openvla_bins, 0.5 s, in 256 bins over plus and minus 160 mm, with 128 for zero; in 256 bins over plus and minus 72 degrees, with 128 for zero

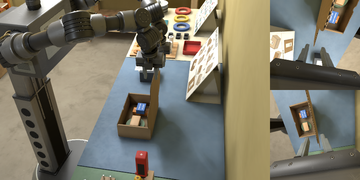R 69 -61 1320, 8 68 73, 98 9 -19, 36. L 126 -136 1569, 5 79 61, -98 -9 19, 36. Base. Camera 1103, -6 -79 -61

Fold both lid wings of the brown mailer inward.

130 130 128 128 128 128 82 130 129 128 128 128 128 84 128 128 128
